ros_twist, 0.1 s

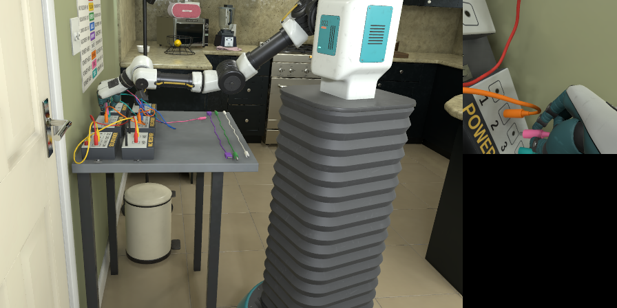R 610 -564 936, 3 -57 -82, 100 -2 5, 0, tips 12 36 124, 16 56 126, 7 45 63, -10 43 56, -22 42 51. Base. Camera 879 1001 1338, -43 -84 -34, -90 44 6

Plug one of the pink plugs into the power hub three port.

twist: {linear: {x: 0.004, y: 0.000, z: 0.004}, angular: {x: -0.01, y: -0.04, z: -0.11}}
gripper: {position: 0.000}
thumb: {thumb_x: 0.000, thumb_y: 0.000, thumb_z: 0.000}
index: {index_x: 0.000, index_y: 0.000, index_z: 0.000}
middle: {middle_x: 0.000, middle_y: 0.000, middle_z: 0.000}
ring: {ring_x: 0.000, ring_y: 0.000, ring_z: 0.000}
little: {little_x: 0.000, little_y: 0.000, little_z: 0.000}
cmd_vel: {linear: {x: 0.000, y: 0.000}, angular: {z: 0.00}}
